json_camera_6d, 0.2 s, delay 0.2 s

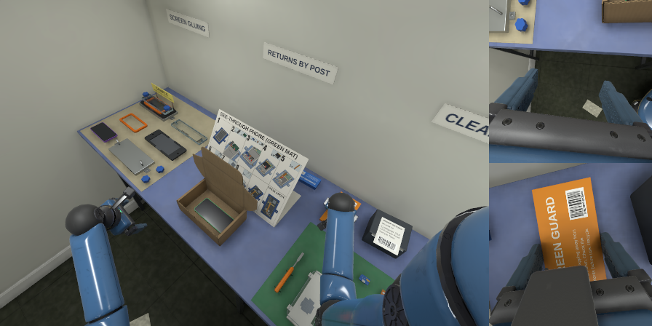R 375 193 917, 35 29 89, 73 51 -45, 90. L -374 175 781, 4 17 98, 66 73 -16, 94. Base. Camera 830, 0 -66 -75
{"right": {"position": [0.375, 0.193, 0.917], "rotation": [0.583, -0.812, 0.038, 0.734, 0.506, -0.452], "gripper": 0.090}, "left": {"position": [-0.374, 0.175, 0.781], "rotation": [0.746, -0.661, 0.083, 0.665, 0.731, -0.155], "gripper": 0.094}, "base": [0.000, 0.000, 0.000]}

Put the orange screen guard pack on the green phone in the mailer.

{"right": {"position": [0.373, 0.189, 0.908], "rotation": [0.583, -0.811, 0.038, 0.734, 0.506, -0.453], "gripper": 0.087}, "left": {"position": [-0.374, 0.175, 0.781], "rotation": [0.746, -0.661, 0.083, 0.665, 0.731, -0.155], "gripper": 0.094}, "base": [0.000, 0.000, 0.000]}
